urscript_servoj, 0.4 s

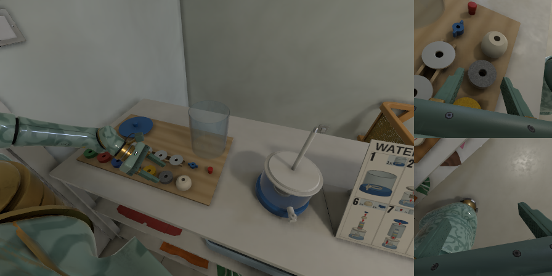R joints 21 79 -55 120 76 -72 74, 296 -386 736, 0 0 -100, -13 -99 0, 110. L joints 97 98 -128 103 -46 46 -115, 349 415 827, 34 -64 -68, -88 -48 1, 61. Torso joints 296. Base. Head 36 42. Camera 150 49 1337, 60 44 -67, 59 -81 0
servoj([0.3721, 1.3841, -0.9652, 2.1016, 1.3204, -1.2597, 1.2866]) # right
rq_move(0) # right
servoj([1.6890, 1.7060, -2.2411, 1.7962, -0.7967, 0.7981, -2.0014]) # left
rq_move(114) # left
set_torso([0.296])
set_base([0.000, 0.000, 0.0000])
set_head([0.6316, 0.7385])

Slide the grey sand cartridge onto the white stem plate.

servoj([0.3712, 1.3824, -0.9660, 2.0994, 1.3188, -1.2584, 1.2857]) # right
servoj([1.6271, 1.6144, -2.2641, 1.7881, -0.6519, 0.6788, -2.0551]) # left
set_torso([0.297])
set_base([0.000, 0.000, 0.0001])
set_head([0.6299, 0.7392])
